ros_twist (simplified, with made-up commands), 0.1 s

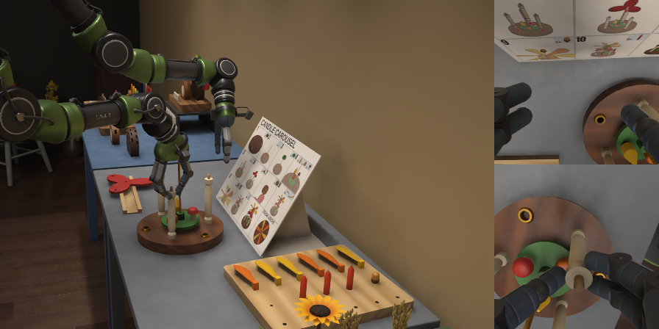R 456 159 161, 0 0 -100, -83 -56 0, 15, tips 0 -17 144, 12 15 146, -12 16 146. L 594 401 187, 0 -3 -100, 13 -99 3, 75, tips 0 47 145, 12 -46 147, -12 -45 147. Base. Camera 539 -1180 685, 7 95 -32, 100 -7 3

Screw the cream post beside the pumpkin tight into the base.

right_twist: {linear: {x: 0.000, y: 0.000, z: 0.000}, angular: {x: 0.00, y: 0.00, z: 0.00}}
right_gripper: {position: 0.024}
right_thumb: {thumb_x: 0.000, thumb_y: -0.013, thumb_z: 0.013}
right_index: {index_x: 0.000, index_y: 0.000, index_z: 0.000}
right_middle: {middle_x: 0.000, middle_y: 0.015, middle_z: 0.005}
left_twist: {linear: {x: 0.000, y: 0.000, z: 0.000}, angular: {x: 0.00, y: 0.00, z: 0.00}}
left_gripper: {position: 0.076}
left_thumb: {thumb_x: 0.000, thumb_y: 0.000, thumb_z: 0.000}
left_index: {index_x: 0.000, index_y: 0.000, index_z: 0.000}
left_middle: {middle_x: 0.000, middle_y: 0.000, middle_z: 0.000}
cmd_vel: {linear: {x: 0.000, y: 0.000}, angular: {z: 0.00}}
